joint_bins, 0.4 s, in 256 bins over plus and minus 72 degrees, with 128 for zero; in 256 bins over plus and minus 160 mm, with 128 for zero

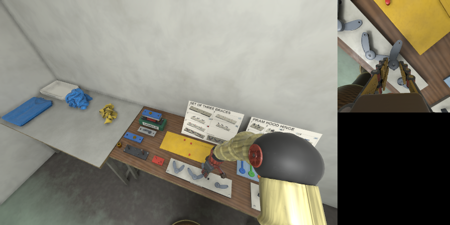R joints -29 13 43 102 1 22 -38, 428 220 73, -1 0 -100, 92 -40 -1, 31. Torso joints 285. Base. Camera 40 244 975, 54 41 -73, 61 -79 0

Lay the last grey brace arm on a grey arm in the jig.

142 122 131 136 129 122 60 0 128 128 128 128
